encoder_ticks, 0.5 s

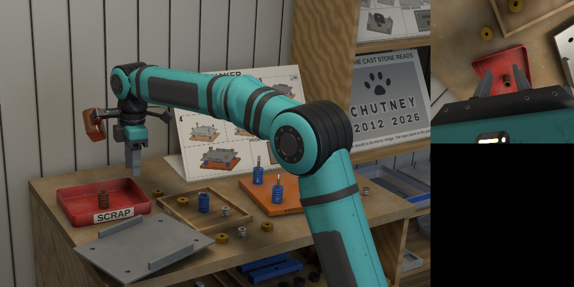R joints 3 22 75 0 82 -71, 886 -35 101, 1 0 -100, -93 38 0, 44. Camera -315 905 762, 65 -67 -36, -71 -71 3
2081,2297,2901,2052,2984,1244,44

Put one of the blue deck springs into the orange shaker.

2170,2164,3114,2052,2908,1145,44
